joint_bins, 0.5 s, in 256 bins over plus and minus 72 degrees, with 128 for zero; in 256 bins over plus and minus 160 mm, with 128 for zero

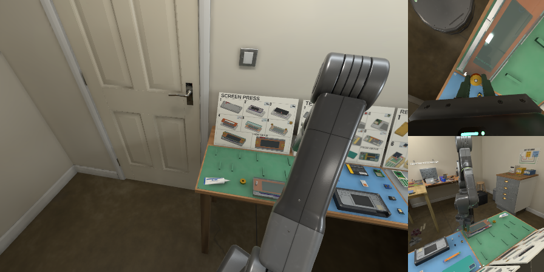R joints -7 48 93 0 40 35, 543 -3 47, 0 0 -100, 47 88 0, 25. Torso joints 475. Base. Camera -99 51 726, 63 46 -63, 59 -81 0

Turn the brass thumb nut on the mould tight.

128 128 128 128 128 227 0 128 128 128 128
